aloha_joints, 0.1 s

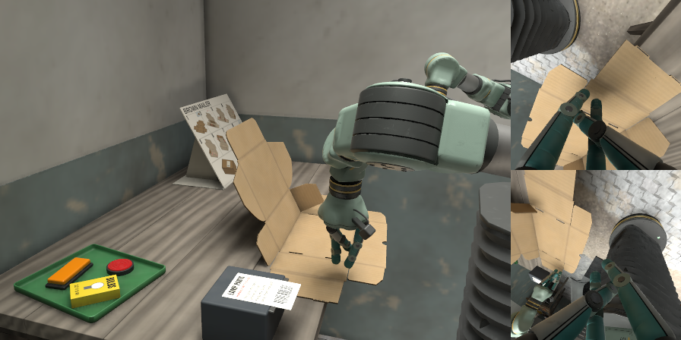R joints 90 74 -66 126 -100 104 19, 371 -274 1005, 11 40 -91, -99 -3 -14, 30, tips 0 34 130, 13 12 156, -15 8 156. L joints 108 36 -117 113 -103 74 124, 463 145 868, 4 -11 -99, 30 95 -10, 26, tips 0 -33 130, 13 -13 155, -10 -5 154. Torso joints 286. Base. Camera 277 908 1286, 42 -86 -29, -90 -44 0
[1.888, 0.634, -2.041, 1.966, -1.797, 1.298, 2.156, 0.18, 0.000, -0.033, 0.130, 0.013, -0.013, 0.155, -0.010, -0.005, 0.154, 1.570, 1.299, -1.152, 2.200, -1.743, 1.812, 0.335, 0.21, 0.000, 0.034, 0.130, 0.013, 0.012, 0.156, -0.015, 0.008, 0.156, 0.286, 0.000, 0.000, 0.000]

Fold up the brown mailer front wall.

[1.825, 0.484, -1.973, 1.745, -1.757, 1.265, 2.305, 0.18, 0.000, -0.033, 0.131, 0.013, -0.013, 0.155, -0.016, -0.008, 0.155, 1.584, 1.217, -1.176, 2.247, -1.805, 1.812, 0.089, 0.21, 0.000, 0.035, 0.130, 0.013, 0.013, 0.156, -0.015, 0.008, 0.156, 0.285, 0.000, 0.000, 0.000]
